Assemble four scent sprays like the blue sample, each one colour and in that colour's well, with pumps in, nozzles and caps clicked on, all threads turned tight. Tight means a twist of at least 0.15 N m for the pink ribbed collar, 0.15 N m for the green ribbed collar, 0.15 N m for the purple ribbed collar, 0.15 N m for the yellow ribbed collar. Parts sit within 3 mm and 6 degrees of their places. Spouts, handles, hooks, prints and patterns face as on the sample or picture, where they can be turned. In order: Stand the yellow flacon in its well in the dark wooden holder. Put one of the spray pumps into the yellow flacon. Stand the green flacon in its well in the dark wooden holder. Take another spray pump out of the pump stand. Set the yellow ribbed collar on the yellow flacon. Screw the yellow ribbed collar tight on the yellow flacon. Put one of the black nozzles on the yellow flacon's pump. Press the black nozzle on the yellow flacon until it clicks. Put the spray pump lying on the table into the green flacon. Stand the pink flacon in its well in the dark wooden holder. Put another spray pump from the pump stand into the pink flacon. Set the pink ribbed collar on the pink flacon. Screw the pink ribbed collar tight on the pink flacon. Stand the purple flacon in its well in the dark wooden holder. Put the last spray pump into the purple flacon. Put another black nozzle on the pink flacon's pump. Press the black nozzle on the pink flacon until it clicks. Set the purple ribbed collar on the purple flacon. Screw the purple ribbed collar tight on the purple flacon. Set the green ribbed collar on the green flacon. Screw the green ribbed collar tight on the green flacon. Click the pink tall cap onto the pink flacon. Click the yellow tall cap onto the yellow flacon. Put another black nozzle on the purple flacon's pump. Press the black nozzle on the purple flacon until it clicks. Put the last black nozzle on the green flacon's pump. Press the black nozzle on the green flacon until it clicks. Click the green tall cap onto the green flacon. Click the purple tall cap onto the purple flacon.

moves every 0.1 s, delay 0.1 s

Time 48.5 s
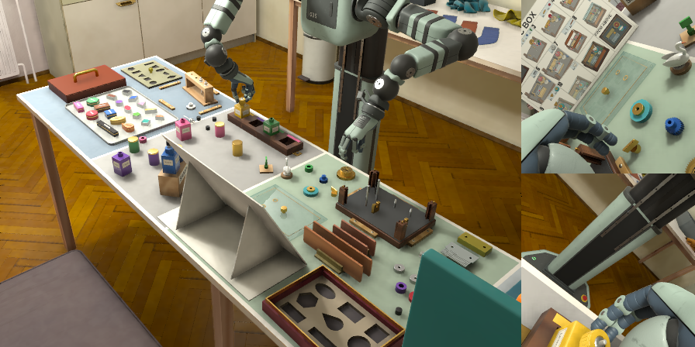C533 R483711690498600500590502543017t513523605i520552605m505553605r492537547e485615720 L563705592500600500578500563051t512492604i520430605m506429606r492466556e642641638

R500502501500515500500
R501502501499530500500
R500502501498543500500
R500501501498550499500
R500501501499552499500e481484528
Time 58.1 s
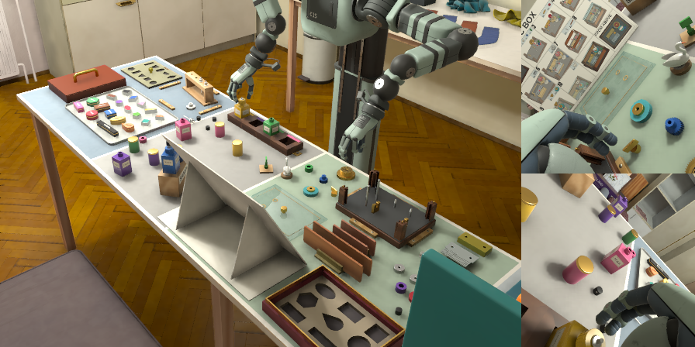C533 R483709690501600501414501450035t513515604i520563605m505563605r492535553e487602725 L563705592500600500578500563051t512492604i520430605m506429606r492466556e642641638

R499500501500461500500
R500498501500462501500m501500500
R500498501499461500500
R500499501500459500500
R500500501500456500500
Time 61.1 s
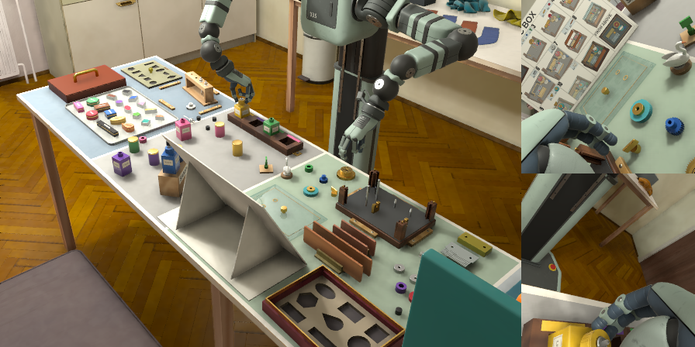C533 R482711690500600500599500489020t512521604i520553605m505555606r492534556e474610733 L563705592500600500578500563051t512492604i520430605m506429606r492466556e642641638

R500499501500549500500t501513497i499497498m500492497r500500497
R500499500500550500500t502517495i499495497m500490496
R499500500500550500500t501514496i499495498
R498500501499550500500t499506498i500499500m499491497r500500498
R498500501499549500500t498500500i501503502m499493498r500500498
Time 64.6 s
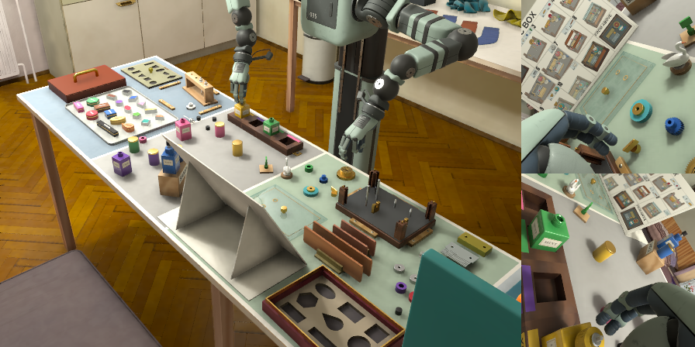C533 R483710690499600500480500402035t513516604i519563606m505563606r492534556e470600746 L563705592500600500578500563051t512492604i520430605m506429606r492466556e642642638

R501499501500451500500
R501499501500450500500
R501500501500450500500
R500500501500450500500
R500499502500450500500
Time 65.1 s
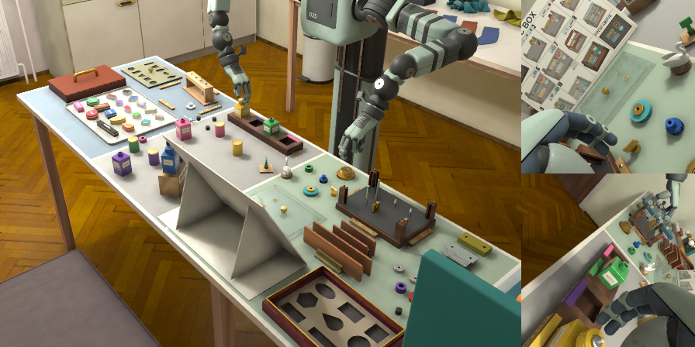C533 R482710690500600500564500424035t513516604i519563606m505563606r492534556e467604747 L563705592500600500578500563051t512492604i520430605m506429606r492466556e642642638

R501500503500450500500
R502500502500450500500
R501500502500455500500
R501499502500462500500
R501499502500475500500
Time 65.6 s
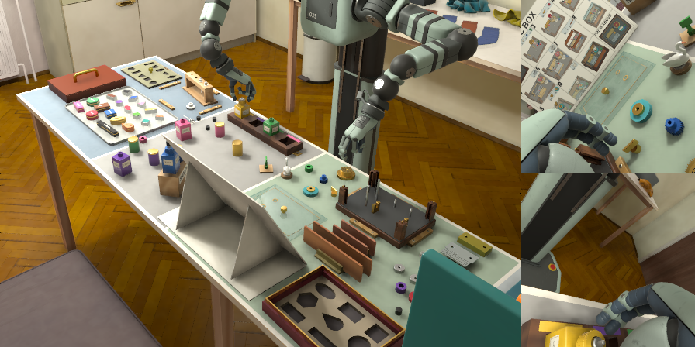C533 R482710690500600499600500506035t513516604i519563606m505563606r492534556e475610731 L563705592500600500578500563051t512492604i520430605m506429606r492466556e642642638

hold
hold
hold
hold
R500503500501500501500t500503500i500497500m500497500
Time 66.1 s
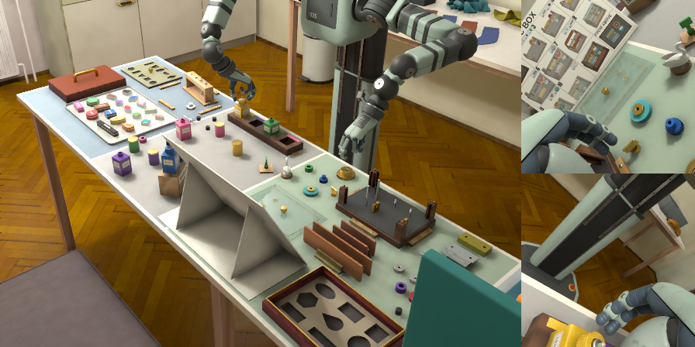C533 R482710690501600499596500528035t513516604i519563606m505563606r492534556e479612727 L563705592500600500578500563051t512492604i520430605m506429606r492466556e642642638

R500506500t500505500i500494500m500494500
Rt500505500i500494500
Rt500505500i500494500m500494500
Rt500504500i500494500m500494500
R501500502500502500500t500504500i500494500m500494500
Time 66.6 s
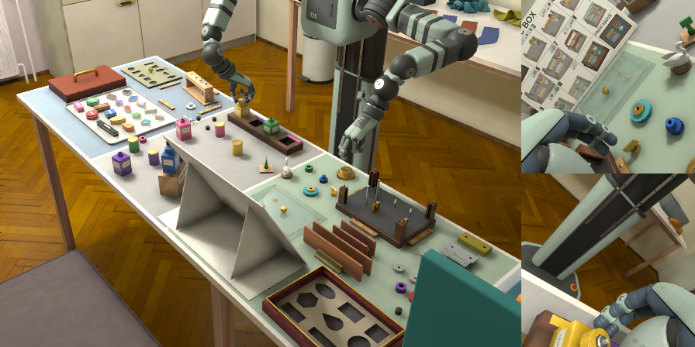C533 R482711690500600500596500528024t513521605i519556606m505557606r492534556e479613726 L563705592500600500578500563051t512492604i520430605m506429606r492466556e642642638

R501500501500515500500t500499500i500493500m500499500
R500500501500529500500t500504499i500498499m500498499
R499500502500540500500t501511497i500496498m500495497r500500498
R499499501499547500500t502515496i499496498m500494497e477490534
R500499501499549500500r500500497
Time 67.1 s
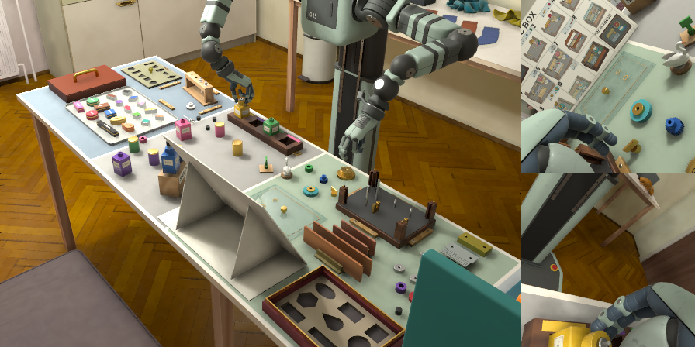C533 R483711690500600501599500489018t512522604i520552605m505554606r492534555e473610733 L563705592500600500578500563051t512492604i520430605m506429606r492466556e642642638

R500499501500549500500i499495499m500493498
R500499501500550500500i499494498m500492497r500500498
R500499501499550500500r500500498
R499499501499550500500t502514496i499493498m499491497r500500498
R499499501500549500500t503516496i499493498r500500498
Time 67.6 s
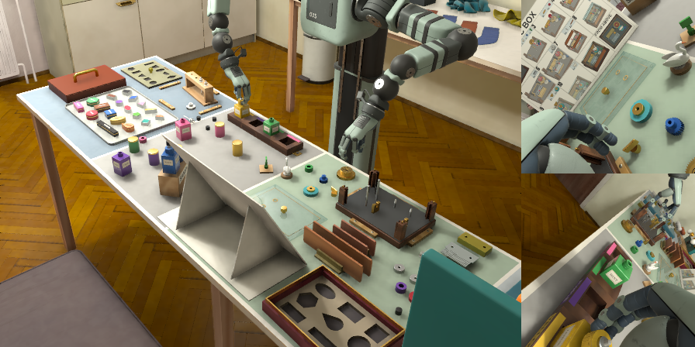C533 R483712690500600501549500413017t512523604i520551605m506554605r492534552e466605749 L563705592500600500578500563051t512492604i520430605m506429606r492466556e642642638

R500500501500549500500t503516495r500500498
R500500501499548500500t503517495i498492497m500491496r500500498e511497481
R500500501500543500500r500501498e515499474
R500500501500538500500
R500500501500536500500
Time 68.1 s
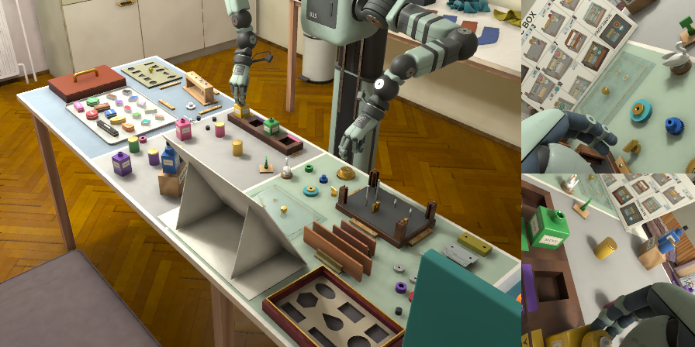C533 R483712690501600501463501407016t513523604i520551605m505554605r492534549e470602743 L563705592500600500578500563051t512492604i520430605m506429606r492466556e642641638

R500500501500537500500e530505461
R500500501500539500500r499501499
R500500501500542500500
R500500501500546500500
R500500502500546500500e520517478
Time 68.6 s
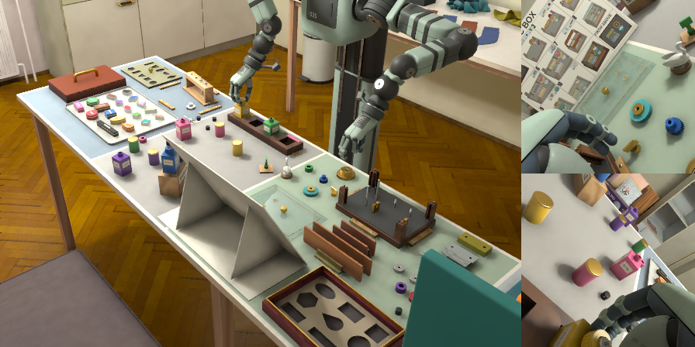C533 R483711690501600500411501455016t513523604i520551605m505553605r491536547e486605724 L563705592500600500578500563051t512492604i520430605m506429606r492466556e642641638

R500500502500541500500
R500500502500529500500t501509498i499496499m500496499e513509489
R500499502500513500500t499500500i500499500m500499500
R500498502t500499500i500501500m500501500
R500498502500500500500
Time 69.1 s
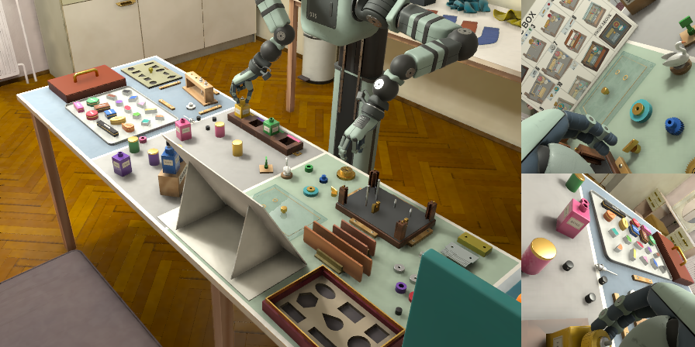C533 R482711690500600499401500515018t513522605i520552605m505554606r491536547e494610716 L563705592501600500578500563051t512492604i520430605m506429606r492466556e642641638

R500497501t501500500i500501500m500501500
R500496501i500501500m500501500
R500496501500492500500t500496500i500506500m500505500
R500497501500478500500t500492500i500510500m500508500r500499504
R500499502500465500500t499494500r501498505
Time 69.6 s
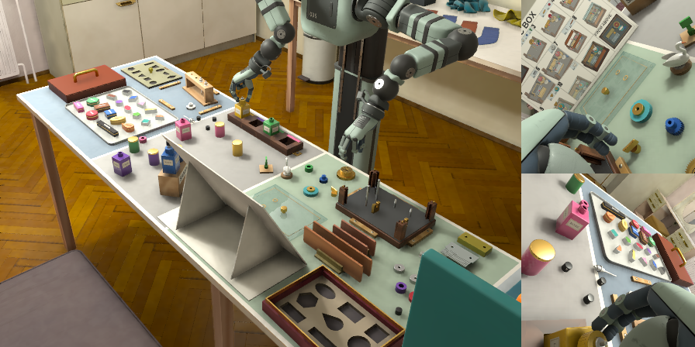C533 R483710690500600500401500510023t513520605i520555605m505557606r491536547e493608717 L563705592500600500578500563051t512492604i520430605m506429606r492466556e642641638

R500499502500456500500t499498500r501498506
R500499501499454500500r500499505
R500499501499457500500
R500500502500459500500e475488531
R500499502500461500500e478489531
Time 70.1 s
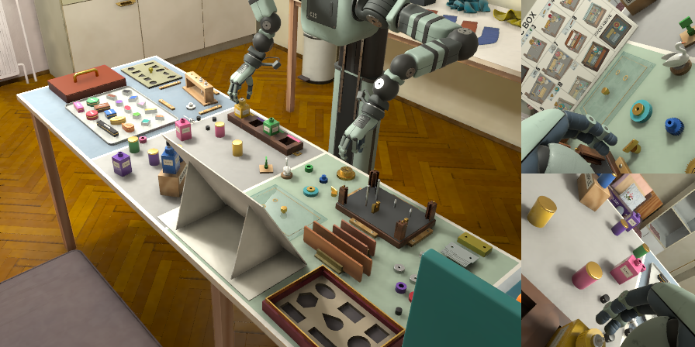C533 R483710690501600500422501438035t512515605i520563606m505563606r491533555e483601728 L563705592500600500578500563051t512492604i520430605m506429606r492466556e642641638

R500498501500463500500
R500499500500462500500
R499500500499459500500
R500500501499456500500
R500499501500453500500
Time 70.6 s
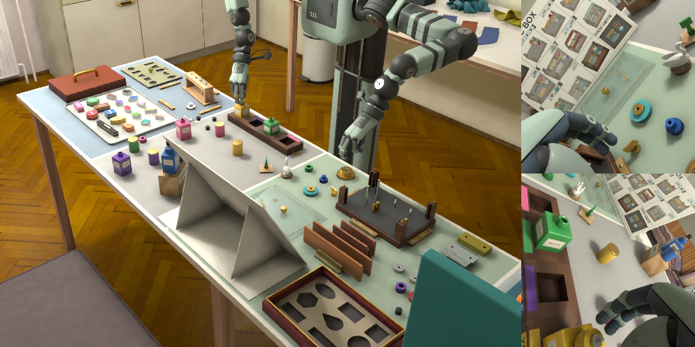C533 R482710690500600501484501401035t512516605i520563606m505563606r491534555e470600746 L563705592500600500578500563051t512492604i520430605m506429606r492466556e642641638

R501499501500450500500
R501499501500449500500
R501500501500450500500
R501500502500450500500
R501500502500450500500
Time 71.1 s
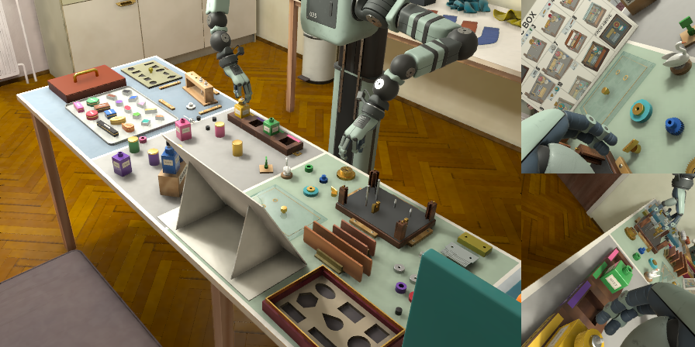C533 R482710690500600501569500428035t512516605i520563606m505563606r491534555e468604745 L563705592500600500578500563051t512492604i520430605m506429606r492466556e642641638

R501500502500450500500
R501500502500452500500
R501499502500457500500
R501499502500465500500
R501500502500480500500
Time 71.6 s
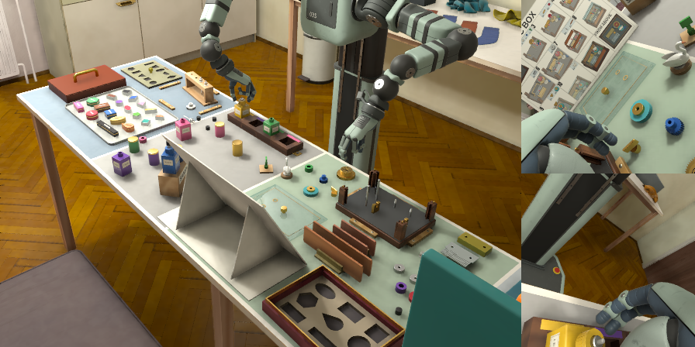C533 R482710690500600500599500511035t512516605i520563606m505563606r491534555e476611729 L563705592500600500578500563051t512492604i520430605m506429606r492466556e642641638

R500499502
hold
hold
hold
hold
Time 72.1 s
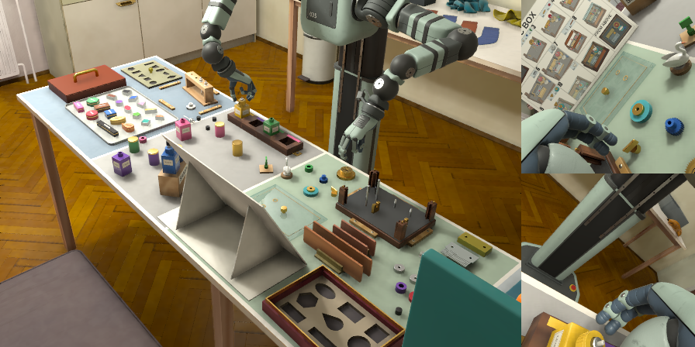C533 R482710690500600500596500528035t512516605i520563606m505563606r491534555e479612726 L563705592500600500578500563051t512492604i520430605m506429606r492466556e642641638

R501503501501500500500t500504500i500496500m500496500
R500505501t500506500i500494500m500494500
R500504501t500506500
Rt500505500i500494500m500494500
Rt500505500i500494500m500494500
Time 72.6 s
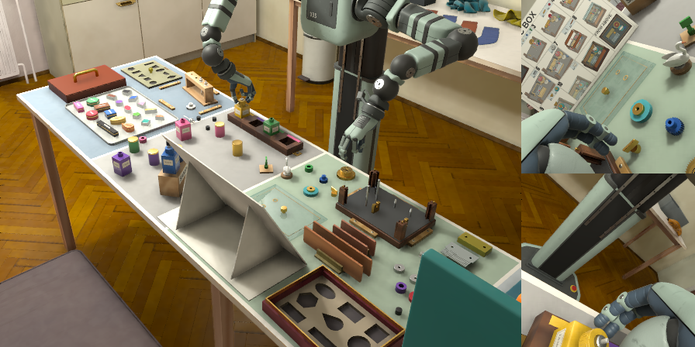C533 R482711690500600501596500528025t513521605i520558606m505558606r491534555e479614725 L563705592500600500578500563051t512492604i520430605m506429606r492466556e642641638

R500499502500502501500t500505500i500494500m500494500
R500499502500515501500t500501499i500498499m500498499
R500499501500529500500t501507498i499497499m500496498
R500500502499540500500t502515496i499494498m500494497r500500498e478492528
R500499502499547500500t503519494i499492497m500492496
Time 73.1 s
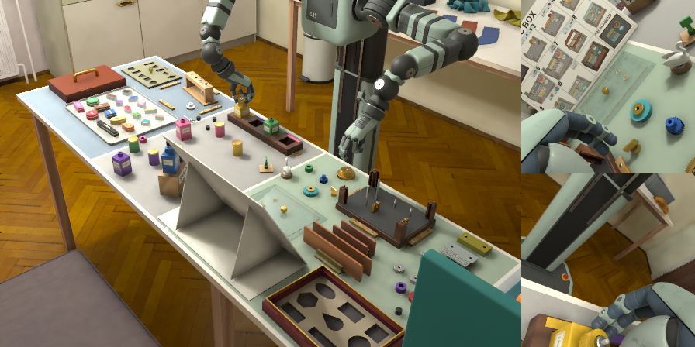C533 R482711690500600501600500506019t512522605i520554605m505554606r491534555e476612729 L563705592500600500578500563051t512492604i520430605m506429606r492466556e642641638

R500499502500549500500r500500497
R500499501500549500500i498491497m500491496
R500499500499550500500r500500498
R500499500499549500500r500500498
R499499501500549500500
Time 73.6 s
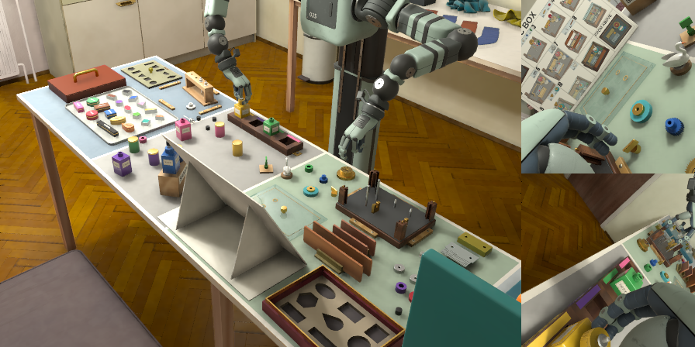C533 R483712690500600501565501424017t512524604i520554605m506554605r491534552e467605746 L563705592500600500578500563051t512492604i520430605m506429606r492466556e642642638

R500500501500550500500r500501498
R500500501500549501500
R500499501500547501500r500501498e511497482
R500499501500543500500
R500500501499540500500
